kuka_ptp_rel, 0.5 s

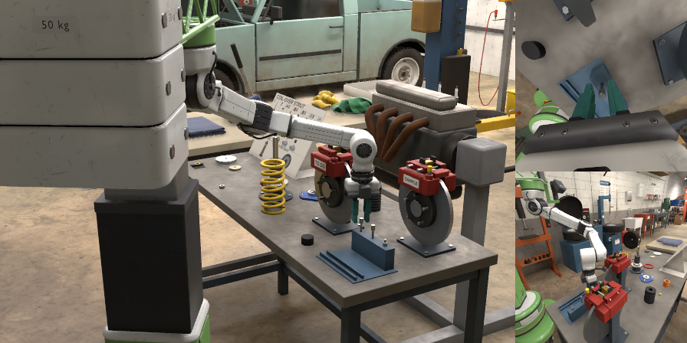R joints 16 65 94 69 -67 -78 79, 621 -446 872, 0 0 -100, 22 -97 0, 26. Torso joints 537. Base. Camera -1291 -351 1665, 94 11 -32, 11 -99 -2

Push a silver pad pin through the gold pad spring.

PTP_REL {A1 -0.01, A2 0.04, A3 -0.04, A4 0.03, A5 -0.03, A6 -0.06, A7 -0.01}
GRIP(0.1)
